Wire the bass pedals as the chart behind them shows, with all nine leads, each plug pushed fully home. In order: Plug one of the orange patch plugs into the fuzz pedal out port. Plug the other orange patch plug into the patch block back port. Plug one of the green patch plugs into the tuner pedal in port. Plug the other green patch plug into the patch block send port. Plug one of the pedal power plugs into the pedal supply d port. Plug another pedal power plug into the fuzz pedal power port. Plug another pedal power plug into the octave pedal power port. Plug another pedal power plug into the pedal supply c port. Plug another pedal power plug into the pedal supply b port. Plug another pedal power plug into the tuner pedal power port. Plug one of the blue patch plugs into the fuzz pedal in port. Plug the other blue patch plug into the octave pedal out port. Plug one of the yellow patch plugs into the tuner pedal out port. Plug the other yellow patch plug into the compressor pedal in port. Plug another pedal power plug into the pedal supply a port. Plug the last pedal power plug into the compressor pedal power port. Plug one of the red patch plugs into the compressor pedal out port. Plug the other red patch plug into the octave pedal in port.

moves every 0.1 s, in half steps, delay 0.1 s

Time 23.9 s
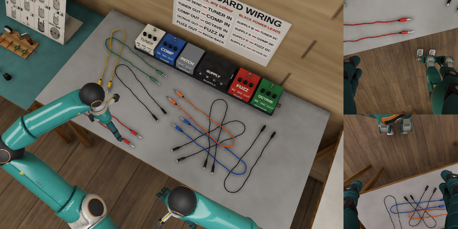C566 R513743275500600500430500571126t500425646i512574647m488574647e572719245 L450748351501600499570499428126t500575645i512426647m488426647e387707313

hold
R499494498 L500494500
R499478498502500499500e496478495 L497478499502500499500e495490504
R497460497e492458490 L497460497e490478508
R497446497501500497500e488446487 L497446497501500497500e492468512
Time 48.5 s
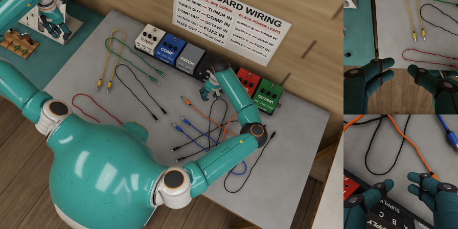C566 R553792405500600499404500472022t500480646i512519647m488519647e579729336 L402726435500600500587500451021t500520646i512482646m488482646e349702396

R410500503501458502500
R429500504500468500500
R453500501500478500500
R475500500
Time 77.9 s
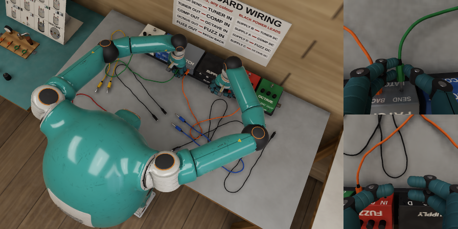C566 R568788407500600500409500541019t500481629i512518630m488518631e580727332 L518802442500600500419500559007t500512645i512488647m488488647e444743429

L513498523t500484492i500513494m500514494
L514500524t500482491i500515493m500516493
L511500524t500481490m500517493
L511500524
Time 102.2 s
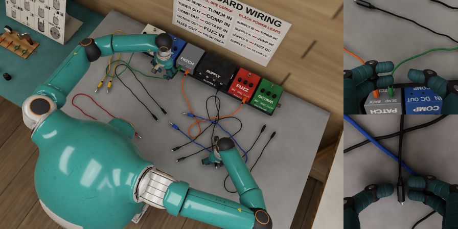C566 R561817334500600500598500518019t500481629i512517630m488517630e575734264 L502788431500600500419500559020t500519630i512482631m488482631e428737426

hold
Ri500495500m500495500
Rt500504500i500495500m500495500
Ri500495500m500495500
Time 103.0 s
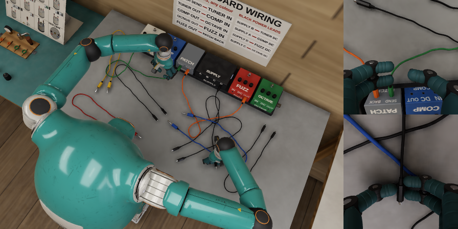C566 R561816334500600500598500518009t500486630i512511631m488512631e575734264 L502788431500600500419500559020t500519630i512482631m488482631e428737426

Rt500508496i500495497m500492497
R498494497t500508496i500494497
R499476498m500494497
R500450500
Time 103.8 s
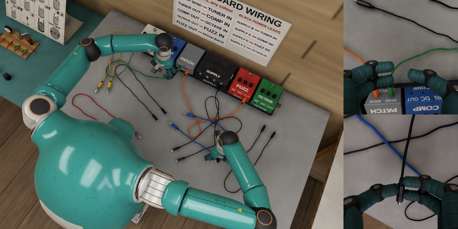C566 R561801336499600499595501531005t500488629i512511630m488510631e575724264 L502788431500600500419500559020t500519630i512482631m488482631e428737426

R499488563493406508500
R498498565492400507500
R498502565491400505500
R498500565490400503500
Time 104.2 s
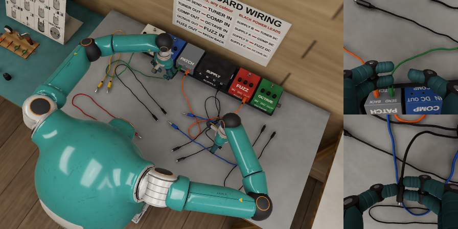C566 R561798349496600493552509585005t500488629i512511630m488510631e579737278 L502788431500600500419500559020t500519630i512482631m488482631e428737426

R498500565490400503500
R498500570491400500500e498502593
R497502575490400499500e494488595
R497500584488400495500e488478601
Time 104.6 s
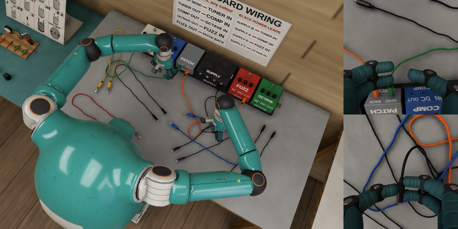C566 R561798364503599485480516597005t500488629i512511630m488510631e579744298 L502788431500600500419500559020t500519630i512482631m488482631e428737426

R496502594489402492500e479484606
R496500599491412492500
R495500593490426490500
R496498578492444491500
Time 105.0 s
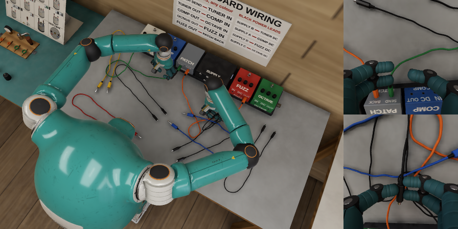C566 R560798384519597483425525562005t500488629i512511630m488510631e575741320 L502788431500600500419500559020t500519630i512482631m488482631e428737426

R497500557496462493500
R499502535500480496500
R501500513501492497500
R499500503
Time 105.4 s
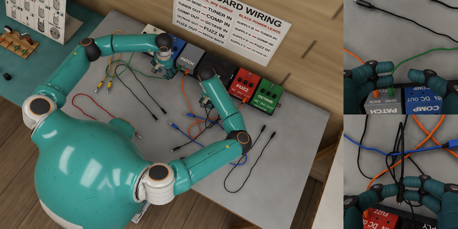C566 R560798395527595486414531541005t500488629i512511630m488510631e569740332 L502788431500600500419500559020t500519630i512482631m488482631e428737426

hold
hold
B501498500
B504492500
B508484500
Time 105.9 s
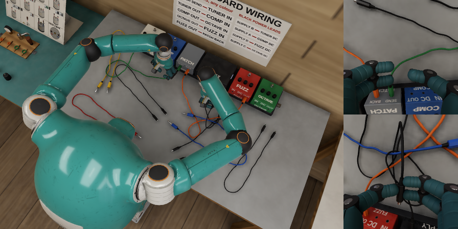C566 R560798395528595486414531541005t500488629i512511630m488510631e569740332 L502788431500600500419500559020t500519630i512482631m488482631e428737426

B511476500
B513471500
B513470500
B512472499
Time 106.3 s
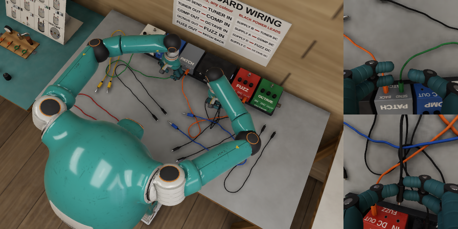C566 R570798394528595486414531541005t500488629i512511630m488510631e579740331 L513788430500600500419500559020t500519630i512482631m488482631e438737425

B510477499
B507484500
B504492500
hold
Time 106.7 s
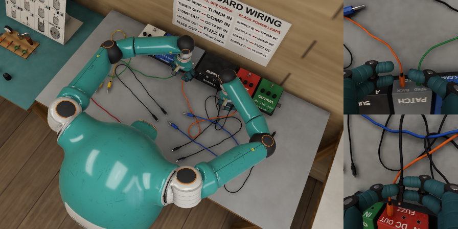C566 R582798392527595486414531541005t500488629i512511630m488510631e591740330 L524788429500600500419500559020t500519630i512482631m488482631e449737424

hold
hold
hold
hold
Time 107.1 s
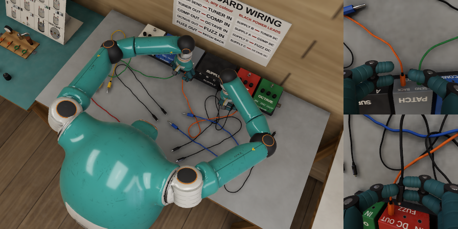C566 R582798393528595486414531541005t500488629i512511630m488510631e591740330 L524788429500600500419500559020t500519630i512482631m488482631e450737424

hold
R507506512500498500500
R515516526498494501500
R521524541498492501500
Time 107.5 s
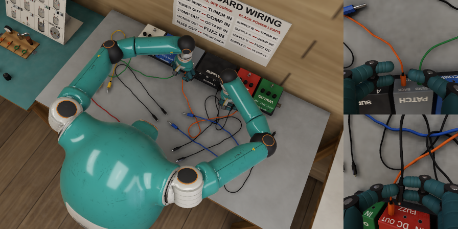C566 R583799393528595487414531541005t500488629i512511630m488510631e591740330 L524788429500600500419500559020t500519630i512482631m488482631e450737424

R524528546498492501500
R524526546498492501500
R523520540498494501500
R518510531500496500500
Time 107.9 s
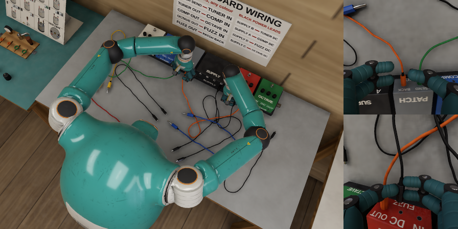C566 R587804403527595486411531535005t500488629i512511630m488510631e586742337 L524788429500600500419500559020t500519630i512482631m488482631e450737424

R512504521
R509500516
R508498514
R508498514
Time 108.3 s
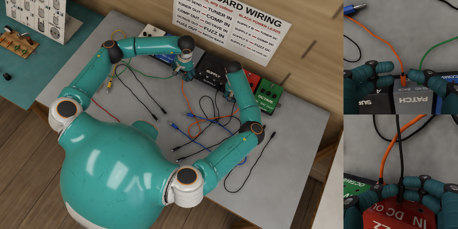C566 R590806408527595486411530533005t500489629i512511630m488510631e583743342 L524788429500600500419500559020t500519630i512482631m488482631e450737424

R508500514
R507500512
hold
R502498503
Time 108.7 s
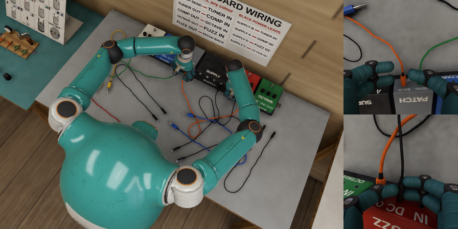C566 R591806409527595486411530533005t500489628i512511630m488510631e581743343 L524788429500600500419500559020t500519630i512482631m488482631e450737424

R502500499
R502500499
hold
hold
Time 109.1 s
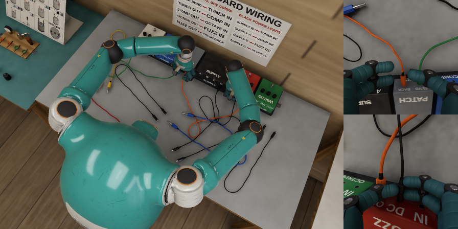C566 R591806409528595487411530533005t500489629i512511630m488510631e582743343 L524788429500600500419500559020t500519630i512482631m488482631e450737424

Rt500505497i500495497m500494497
Rt500500499i500500499m500499499
Rt500495501i500505500m500505500
Rt500493501i500506500m500507500
Rt500493502i500506501m500507500
Rt500496501
Ri500501500m500502500
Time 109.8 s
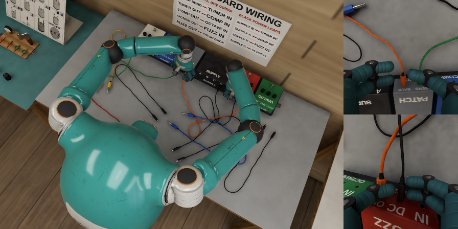C566 R591806409528595487411531533016t500482629i512516630m488516631e582743343 L524788429500600500419500559020t500519630i512482631m488482631e450737424

Rt500499500
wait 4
R499490498
R498470497
R514458485502504503500
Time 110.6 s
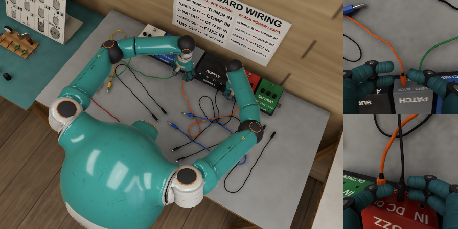C566 R591805409528595487411531533020t500481630i512518630m488518631e582742343 L524788429500600500419500559020t500519630i512482631m488482631e450737424

R539460464505510509500
R562472444508514514500
R578486435510516517500
R583498432510518517500
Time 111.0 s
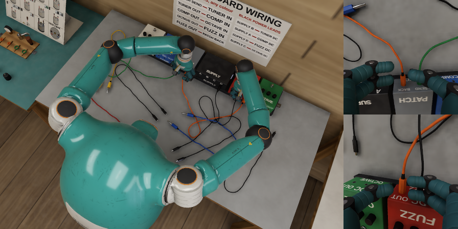C566 R598797402522597489412524540020t500481630i512518630m488518631e589739334 L524788429500600500419500559020t500519630i512482631m488482631e450737424

R585500431510518517500e537490424
R583500432512518516500
R580498434511518515500
R566500442510516513500
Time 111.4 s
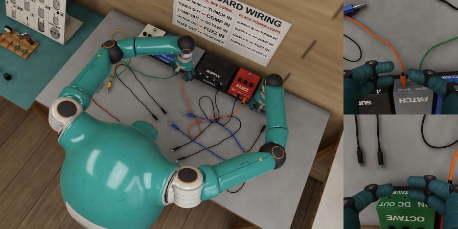C566 R616796388508600495416509553020t500481630i512518630m488518631e597737317 L524788429500600500419500559020t500519630i512482631m488482631e450737424

R550500458508512509500
R529500474505506504500
R513500490
R502500499500500500500
